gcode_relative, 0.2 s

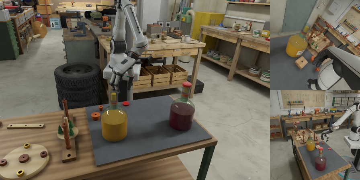R 566 117 178, 2 -1 -100, 64 -76 2, 60, tips 21 26 176, 33 107 178, 9 107 178, -14 57 94, -30 55 84. Base. Camera 1564 261 690, -89 -6 -46, -9 100 3

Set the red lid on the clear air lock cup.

G91 G1 X-30.9 Y2.0 Z-38.5 A0.0 B0.0 C0.0 S59.9
